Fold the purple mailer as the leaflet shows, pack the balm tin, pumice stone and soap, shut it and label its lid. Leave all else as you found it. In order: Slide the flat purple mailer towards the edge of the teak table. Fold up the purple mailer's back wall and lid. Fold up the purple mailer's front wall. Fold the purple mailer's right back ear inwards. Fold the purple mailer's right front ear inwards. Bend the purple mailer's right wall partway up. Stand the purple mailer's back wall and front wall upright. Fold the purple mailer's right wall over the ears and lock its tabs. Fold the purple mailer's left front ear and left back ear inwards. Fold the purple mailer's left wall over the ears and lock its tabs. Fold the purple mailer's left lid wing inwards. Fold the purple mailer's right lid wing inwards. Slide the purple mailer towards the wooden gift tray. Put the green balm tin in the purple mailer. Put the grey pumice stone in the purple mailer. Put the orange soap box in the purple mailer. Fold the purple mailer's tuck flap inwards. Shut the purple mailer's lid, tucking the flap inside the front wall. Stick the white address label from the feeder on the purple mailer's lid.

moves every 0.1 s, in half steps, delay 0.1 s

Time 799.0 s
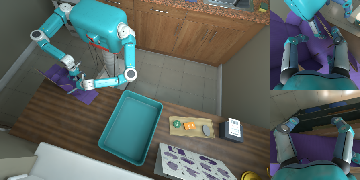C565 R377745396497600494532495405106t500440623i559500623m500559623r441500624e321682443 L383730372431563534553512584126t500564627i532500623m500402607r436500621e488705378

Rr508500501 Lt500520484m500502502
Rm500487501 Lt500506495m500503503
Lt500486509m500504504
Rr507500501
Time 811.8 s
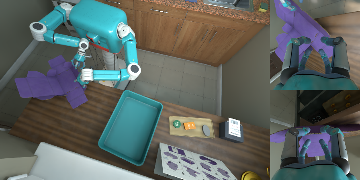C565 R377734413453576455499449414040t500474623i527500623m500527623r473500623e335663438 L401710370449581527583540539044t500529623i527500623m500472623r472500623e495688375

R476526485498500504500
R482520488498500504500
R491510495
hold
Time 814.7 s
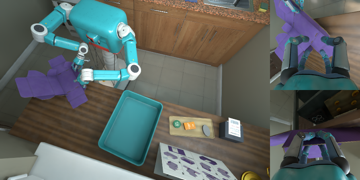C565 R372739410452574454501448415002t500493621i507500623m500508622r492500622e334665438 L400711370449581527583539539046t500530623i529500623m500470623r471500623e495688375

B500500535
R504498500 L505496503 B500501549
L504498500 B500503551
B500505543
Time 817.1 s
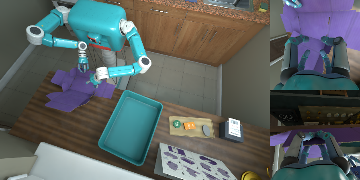C565 R390739406495575434558448437002t500493621i507500623m500508622r492500622e334660427 L420711368445581518575539553046t500530623i529500623m500470623r471500623e513688389

L450556504500498500500
Rt500515490i473501479m501473479 L438570505
Ri473501479m501473479 L440570506
Ri473501479m501473479 L447568505
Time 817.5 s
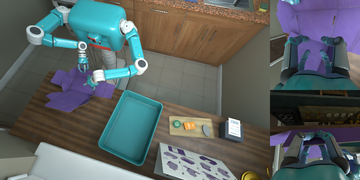C565 R390739406495575434558448437002t500493621i507500623m500508622r492500622e334660427 L410723368445581518575539554046t500530623i529500623m500470623r471500623e503695388

Ri473501479m501473479r524501483 L457564504498498499500
Ri473501479m501473479r524501483 L476552503
Ri473501479m502473479r524501483 L492542502
Ri473501479m502473479r524501482 L499538502
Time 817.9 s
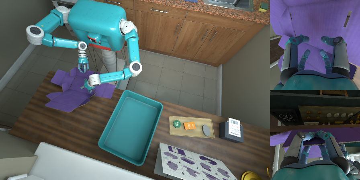C565 R390739406495575434557448437002t500493621i507500623m500508622r492500622e334660427 L402735369445582517574539554046t500530623i529500623m500470623r471500623e498700388

Ri473501479m502473479r524501482 L502536501
Ri473501479m502473479r524501482 L502522501
Ri473501479m502473479r524501483 Lt500502501
Rt501515490i473501479m502473479r524501483 Lt500503502r496500501
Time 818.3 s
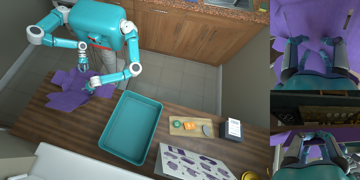C565 R390739406494575434557448437002t500493621i507500623m500508622r492500622e334660427 L402740369444581516574540554043t500527621i529500623m500470623r474500622e498703389

Rt501515490i473501479m502473479r524501483 Lt500504502
R500498500503500499500t500512493i479501486m501479485r519501488 Lt500505503r494500502
R497492494516500495500t500504498i492500496m501492496r507500497 Lt500506503
R493488487529502493500t500499500i501500500m500501500r499500500 Lt500507503r492500502
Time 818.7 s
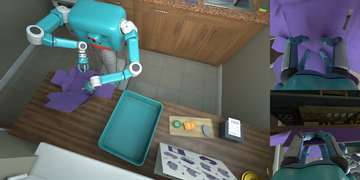C565 R390739406495575434557448436002t500493621i507500623m500508622r492500622e333660427 L402740369445582516574540554043t500526621i529500623m500470623r474500622e498703389

R491486484534504491500t500498500i502500500m500502500r498500500 Lt500508503r492500502
R491486484537504491500t500497499i503500499m500503499r497500499 Lt500509504r491500503
R491486484538502489500t500496499i503500499m500504499r496500499 Lt500510504r490500503
R493488483538500489500t500486500i514500499m500513500r486500500 Lt500511504
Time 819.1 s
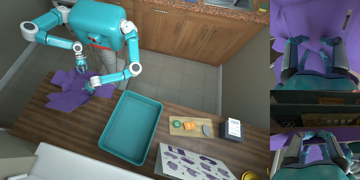C565 R389737404499590457553464423009t500489622i511500623m500511622r489500622e324655431 L402740369445582516574540554042t500526622i529500623m500470623r474500622e498703389

R493492483535500490500t500475501i525500499m500521501r479500501 Lr489500503
R493494483535500490500t500466499i535500497m500527501r473500501 Lt500512503r488500503
R494498485532500492500t500474501i538500496m500527501r474500501 Lt500513503
R496502486524500497500t500487500i519500499m500519500 Lt500514503r487500503
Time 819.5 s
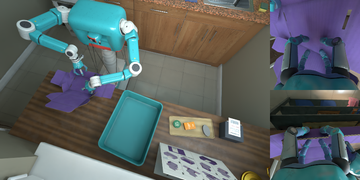C565 R388736401506598479550479416048t500466623i531500622m500528623r472500623e321655433 L402740369445582516574539554042t500526622i529500623m500470623r473500622e498703389

R497506489515500501500t500497501i505500501r489500500 Lt500515503
R498506492510500503500 Lr486500503
R497508494507500504500i496500502 L501518503t500516503r485500503
R497508494507500504500
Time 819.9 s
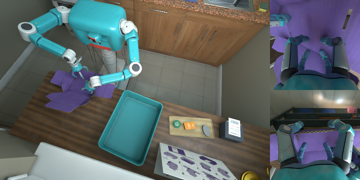C565 R387737399506600493550491414080t500453623i549500622m500546623r454500623e322659431 L402740368445582516574540554043t500527622i529500623m500470623r473500622e498703389

R498508492507500504500 Lt500516503r485500503
R498508492507500504500 Lt500517503r484500503
R498508492506500501500
R497508494505500503500 Lt500517503r484500503
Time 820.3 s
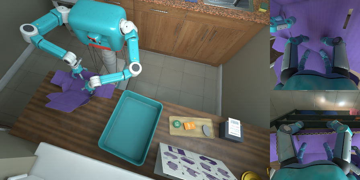C565 R386739398503600497550496414081t500453623i547500623m500547623r454500623e324660430 L402740368444582516574540554044t500528622i529500623m500470623r472500622e498703389

R498508495 Lr483500503
R498508495t500501501 Lt500517503
R498506495e503500499
R499508493e505498498 Lr483500503
